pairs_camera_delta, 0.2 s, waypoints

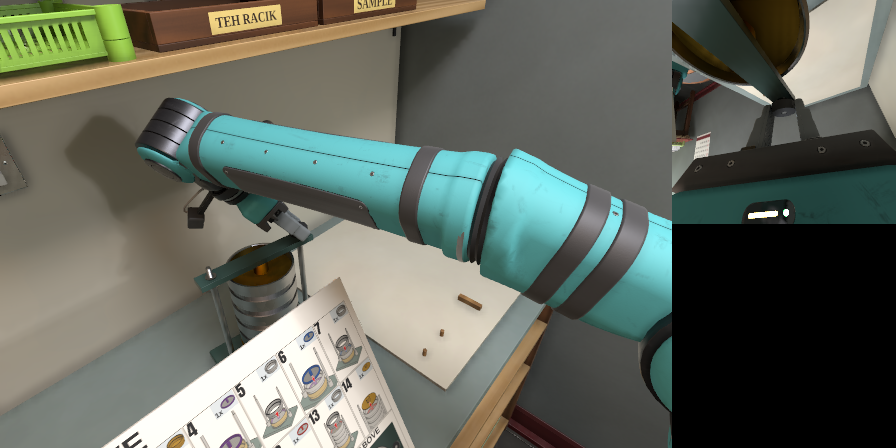R -65 4 631, 57 48 67, -46 -48 74, 30. Base. Camera 1407, -3 -83 -56

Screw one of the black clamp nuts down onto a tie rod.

position x=-1 y=+1 z=+1 rotation rx=-0.2 ry=-4.9 rz=-3.4 grip=+13 | base forward=+0 left=+0 turn_left=+0.0
